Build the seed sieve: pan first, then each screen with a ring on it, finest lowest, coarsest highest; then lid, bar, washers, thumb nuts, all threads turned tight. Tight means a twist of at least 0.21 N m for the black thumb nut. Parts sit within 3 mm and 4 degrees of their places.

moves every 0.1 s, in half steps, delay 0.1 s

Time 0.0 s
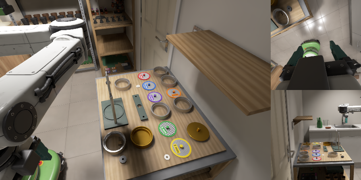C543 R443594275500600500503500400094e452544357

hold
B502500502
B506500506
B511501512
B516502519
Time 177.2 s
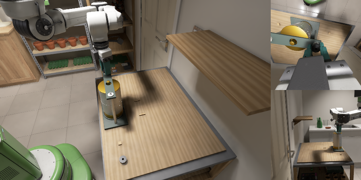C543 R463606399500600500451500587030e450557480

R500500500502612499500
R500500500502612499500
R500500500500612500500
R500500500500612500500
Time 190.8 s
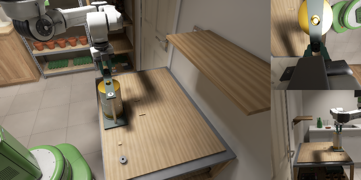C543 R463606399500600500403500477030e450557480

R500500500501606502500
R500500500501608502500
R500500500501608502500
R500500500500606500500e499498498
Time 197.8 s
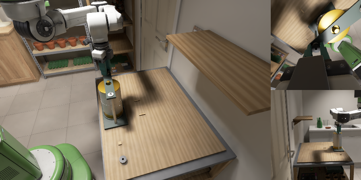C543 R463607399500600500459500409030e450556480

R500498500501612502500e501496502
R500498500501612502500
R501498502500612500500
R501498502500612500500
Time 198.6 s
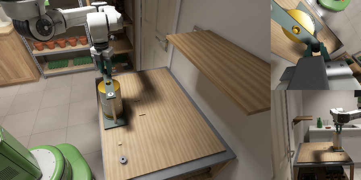C543 R463607399500600500411500545030e450557480

R501498502502612499500
R501498502502610499500e502494499
R501498502502610499500
R501498502502612499500
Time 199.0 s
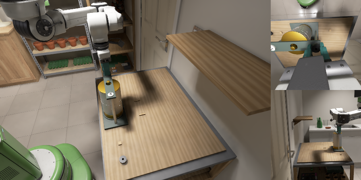C543 R463607399500600500470500596030e450557480

R501498502502612499500e502494499
R500498500502610499500
R500498500502596499500
R500498500500580500500
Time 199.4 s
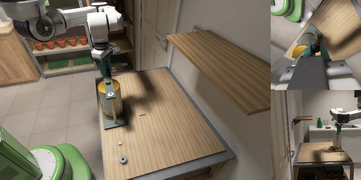C543 R463607399500600500553500585030e450557480

R500498500500562500500
R500498500500548500500
R500498500500528500500
hold
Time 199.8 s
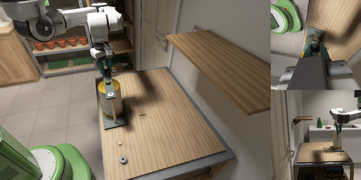C543 R463607399500600500577500564030e450558480

hold
R500498500500504500510
hold
hold
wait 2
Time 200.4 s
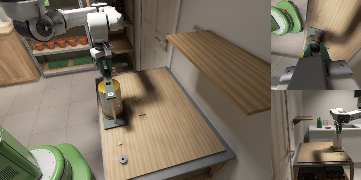C543 R463607399500600500578500562036e450558480

hold
hold
hold
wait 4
R499474498500498500510e505474496
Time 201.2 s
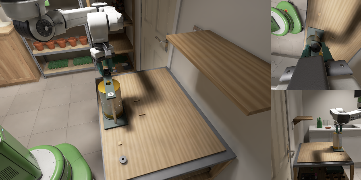C543 R463607399500600500579500561040e450558480

R502450491500496500500
R509440464500488500500
R516448437500478500500
R524464414500470500500
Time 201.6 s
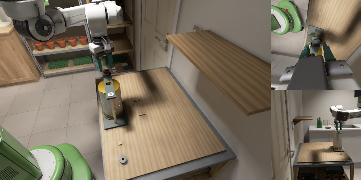C543 R463598396500600500576500565050e454551477

R525480404500464500500e590464405
R526494397500462500500e583468402
R526502397499462498500
R526510399499462498500
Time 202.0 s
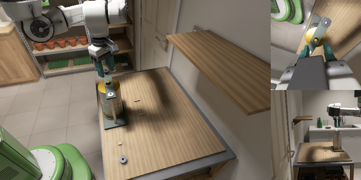C543 R468593377499600501558500581050e473543458

R527518401500464500500
R527524401500464500500e546500404
R527530401499462498500
R525536404499462498500
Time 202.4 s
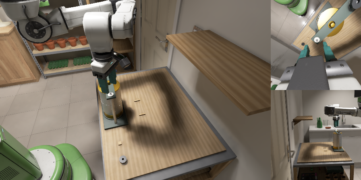C543 R474597355499600501535499594050e485542437

R524542408498464499500
R523548411498464501500
R524552413500462500500e514526417
R523560417499462498500e511526420
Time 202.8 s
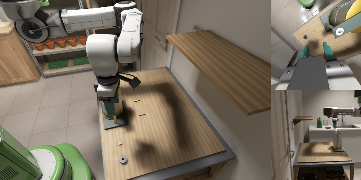C543 R480607333499600501505499600050e491548412

R521566426499464498500
R517576435498464499500
R514586446498462501500
R511596464499462498500e494554462
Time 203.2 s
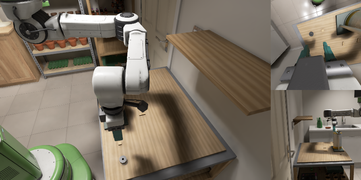C543 R484619320500600501481499598050e492555401

R507600481499464498500e492554479
R502598493499466498500e490554488
R500594500500470500500e490554494
R498578501498478501500e491544496
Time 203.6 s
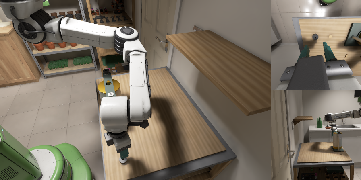C543 R485640314500600501456499590050e490566395

R500560500498486501500
R500532500499494498500
hold
hold
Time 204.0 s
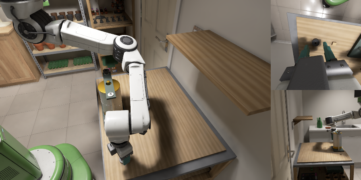C543 R485653314500600500446500584050e488574394

hold
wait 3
R502498501
hold
hold
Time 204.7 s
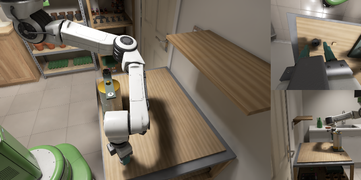C543 R485653314500600500446500584050e488574394

hold
R497516497
R497532497
R497538497
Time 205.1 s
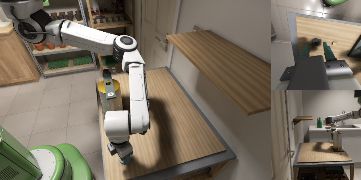C543 R485654314500600500446500584050e488574394

R500534500
R500526500
R498516501
R498508501
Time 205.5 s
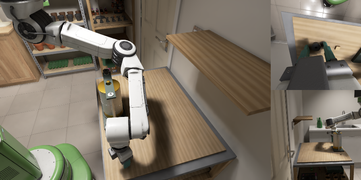C543 R485661314500600500446500584050e487579393

R500502500
hold
R500498500500500500460
R500498500500500500460
R500500500500500500460
R500500500
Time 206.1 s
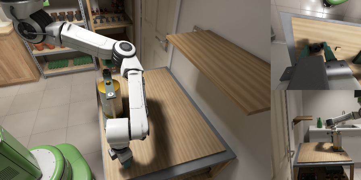C543 R485662314500600500446500584050e486579393

hold
R500498500500500500460
hold
hold
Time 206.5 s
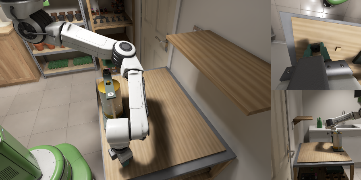C543 R485662314500600500446500584030e486579393

hold
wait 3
R500472500500496500500
R499444502500490500500e511468509
R498420509500478500500e515454517
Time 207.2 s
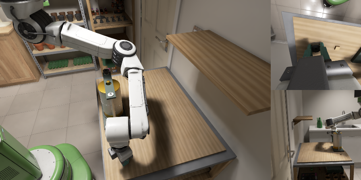C543 R485658314500600500444500583030e487578393

R495410518501468502500e514454527
R492404529501462502500e512454536
R490408538500462500500e510454545
R486414547500462500500e508456552
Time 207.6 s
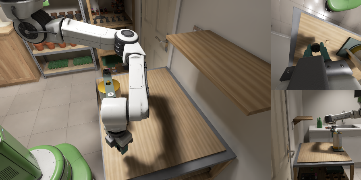C543 R484640319500600500426500568030e490569399

R484418556501460502500
R484422563502460501500
R483424565502462501500
R483426565500462500500e494456562
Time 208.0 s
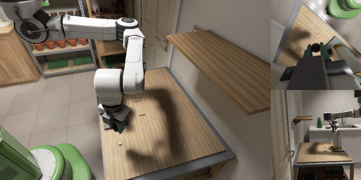C543 R480621332500600500409500541030e491558414

R481428567500460500500
R482428569501460502500
R482428569501462502500
R481430567500462500500
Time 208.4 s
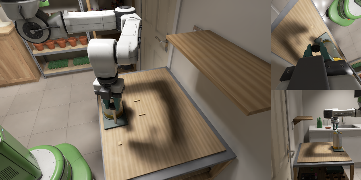C543 R477607345500600500401500517030e489552425

R482434563502464499500
R484452556502472501500e479470551
R488474545501482502500e480480547
R493490527
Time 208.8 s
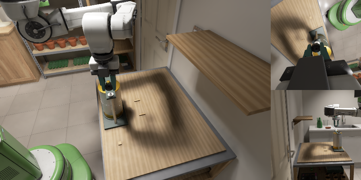C543 R473596358500600500400500494030e484545438

R498496509500498500500
hold
hold
R500516500
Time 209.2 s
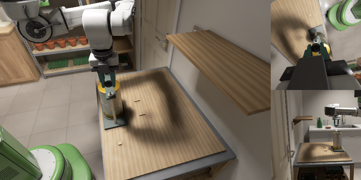C543 R473595360500600500400500492030e483543442

R500530500
R498534501
R500528500
R500524500
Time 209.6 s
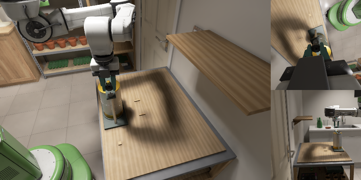C543 R473600360500600500400500492030e483547442

R500520500
R500514500
R500512500
R500510500
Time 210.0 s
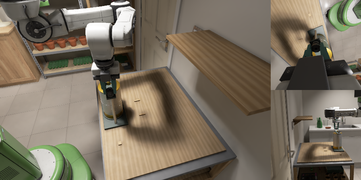C543 R473605360500600500400500492030e483550442

R500508500500506500500
R500502500500540500500
R500502500500578500500e501496502
R500502500500600500500
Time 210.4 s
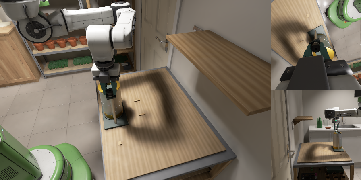C543 R473605360500600500402500519030e483550442

R500502500500604500500
R500502500500606500500
R500502500500606500500e500502500
R500502500500604500500
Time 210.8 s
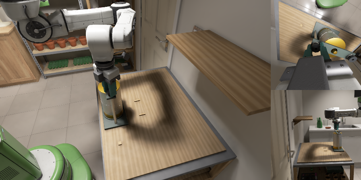C543 R473605360500600500441500581030e483551442

R499502498500604500500
R499502498500606500500e501500496
R499502498500606500500
R499502498500604500500
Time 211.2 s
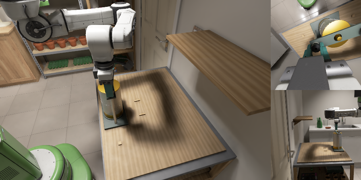C543 R473605360500600500503500600030e483551442

R500502500500604500500e500500500
R499502498500606500500
R499502498500606500500
R499502498500604500500e501502502
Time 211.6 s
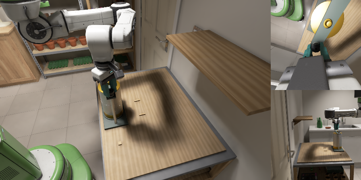C543 R473605360500600500576500565030e483552441

R499502498500598500500
R499502498500564500500
R499502498500526500500
hold
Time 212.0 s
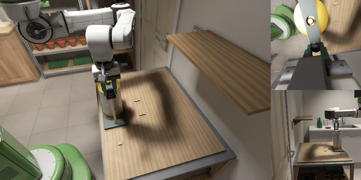C543 R473606360500600500597500524030e483552441

hold
R500502500500500500510
hold
hold
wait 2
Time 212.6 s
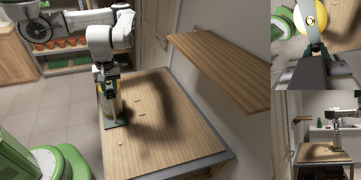C543 R473606360500600500597500523040e483552442

hold
R499500498500494500500
R499500498500456500500
R500498500500414500500e500496500
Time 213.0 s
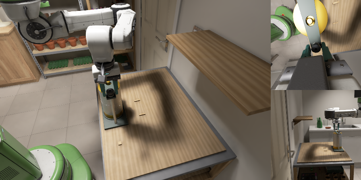C543 R473606360500600500597500525040e483552441

R500498500500392500500
R498498501500390500500e500490500
R498500501500390500500
R501498502500388500500
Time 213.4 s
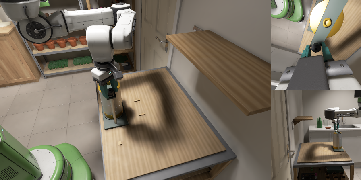C543 R473606360500600500559500581040e483551441

R501498502500388500500
R500498500500388500500e500492500
R500498500500388500500
R500500500500388500500
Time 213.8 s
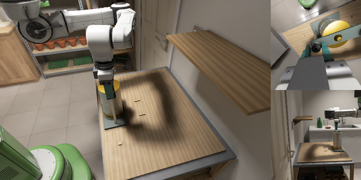C543 R473605360500600500482500598040e483551442

R500500500500388500500e502498499
R500498500500388500500
R500498500500388500500
R500500500500390500500e501498498
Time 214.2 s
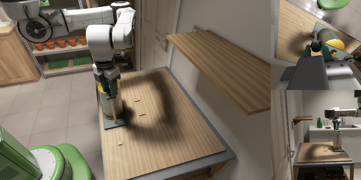C543 R473605360500600500416500555040e483550442

R498500499500390500500
R498500499500388500500e499490498
R500500500500388500500
R500500500500388500500
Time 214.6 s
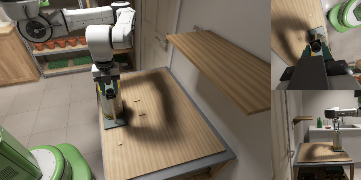C543 R473605360500600500403500478040e483550442

R500500500500388500500e500500500
R500498500500388500500
R500498500500388500500e500494500
R500500500500388500500
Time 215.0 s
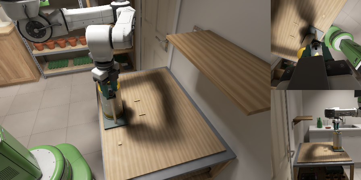C543 R473605360500600500449500414040e483549442

R500500500500390500500
R500500500500390500500
R500498500500388500500
R499500498500388500500e500482500
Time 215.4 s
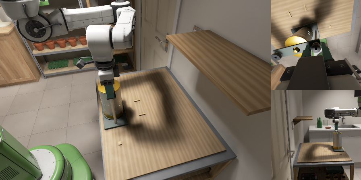C543 R473605360500600500527500404040e483549442

R499500498500388500500
R498498501500396500500
R498498501500434500500
R500500500500474500500
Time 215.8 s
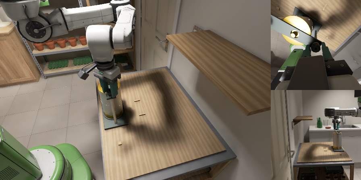C543 R473605360500600500587500451040e483547442

Re499490498
R500500500500500500460
hold
hold
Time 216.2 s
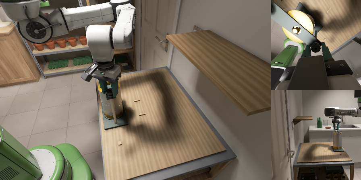C543 R473605360500600500592500462040e483546442

hold
hold
hold
hold
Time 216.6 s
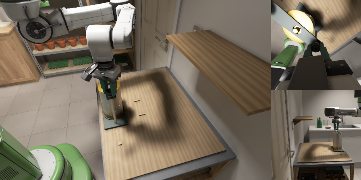C543 R473605360500600500592501462030e483546442

hold
R500500500500546500500
R500500500500590500500
R500500500500610500500e501504502
R500500500500612500500
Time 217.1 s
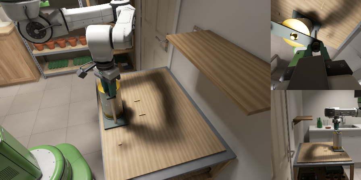C543 R473605360500600500569501428030e483547441

R500500500500612500500
R500500500500612500500e500506500
R500500500500612500500
R500500500500612500500e501504502
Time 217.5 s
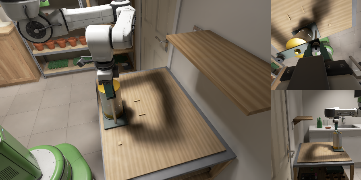C543 R473605360500600501495501400030e483548441

R500500500500612500500
R500500500501614502500e501502502
R500500500501614502500
R500500500500612500500
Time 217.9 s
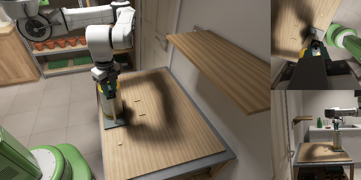C543 R473605360500600500418500443030e483549442

R500500500500612500500e502502499
R500500500501612502500
R500500500501612502500e501500502
R499500498500612500500
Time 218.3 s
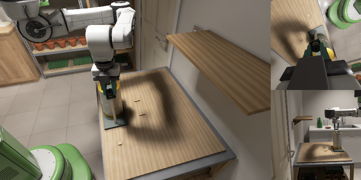C543 R473606360500600500402500520030e483550442

R500500500500612500500
R500500500501612502500e501500498
R500500500500612500500
R500500500500614500500
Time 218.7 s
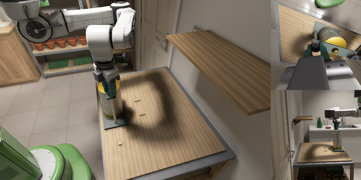C543 R473606360500600500439500579030e483551442

R500500500502614499500e503500497
R500500500502612499500
R500500500500612500500
R500500500500612500500e500500500
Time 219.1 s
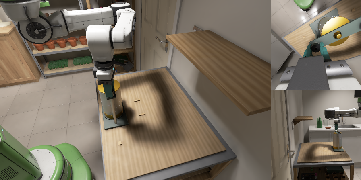C543 R473606360500600500515500599030e483551442

R500500500502612499500
R500500500500612500500
R500500500500612500500e500502500
R500500500500606500510
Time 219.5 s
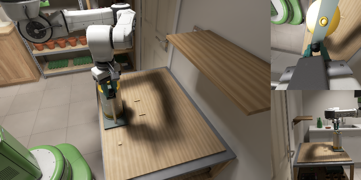C543 R473606360500600500582500557030e483552442

R500500500500568500500
R500500500500526500500
hold
hold
